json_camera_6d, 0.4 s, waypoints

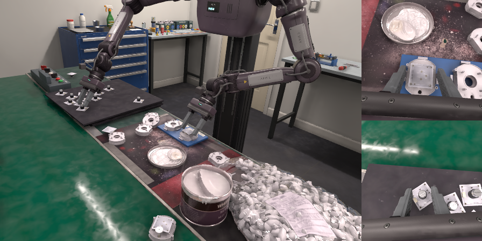R -455 -83 1211, -41 90 -13, -81 -30 50, 34. L 35 35 1065, -53 85 -4, -67 -38 64, 58. Base. Camera 557, 5 -89 -45
{"right": {"position": [-0.455, -0.083, 1.211], "rotation": [-0.411, -0.311, -0.857, -0.812, -0.302, 0.499], "gripper": 0.034}, "left": {"position": [0.035, 0.035, 1.065], "rotation": [-0.527, -0.368, -0.766, -0.666, -0.381, 0.641], "gripper": 0.058}, "base": [0.000, 0.000, 0.000]}

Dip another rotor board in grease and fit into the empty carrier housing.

{"right": {"position": [-0.456, -0.080, 1.213], "rotation": [-0.411, -0.311, -0.857, -0.812, -0.303, 0.499], "gripper": 0.006}, "left": {"position": [0.035, 0.035, 1.065], "rotation": [-0.527, -0.368, -0.766, -0.666, -0.381, 0.642], "gripper": 0.058}, "base": [0.000, 0.000, 0.000]}
